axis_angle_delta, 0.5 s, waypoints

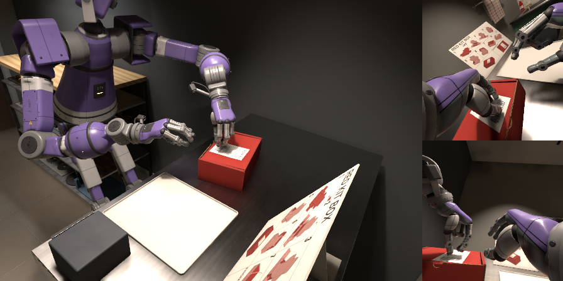R 590 -10 139, 70 57 -42, 57 -10 81, 31, tips 15 24 125, 24 70 126, 6 70 126, -10 41 66. L 629 100 108, 12 -7 -99, -85 50 -14, 15, tips 18 -28 126, 24 -58 125, 6 -59 125, -10 -40 66. Base. Camera 1110 -507 558, -56 66 -50, 74 67 5

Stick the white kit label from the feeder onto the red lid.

right position: -0.1 0.0 0.0; rotation: -0.52 -0.84 -0.18 0.1; gripper: 9.3; thumb: 0.0 -3.3 -0.1; index: 0.0 3.1 -0.1; middle: 0.0 3.3 -0.1; ring: 0.0 0.1 -0.1
left position: -4.4 6.1 6.5; rotation: -0.44 0.87 -0.21 0.1; gripper: 6.1; thumb: -0.3 2.1 -0.1; index: 0.0 -2.8 0.1; middle: 0.0 -2.8 0.0; ring: 0.0 0.0 0.0
base: 0.0 0.0 0.0
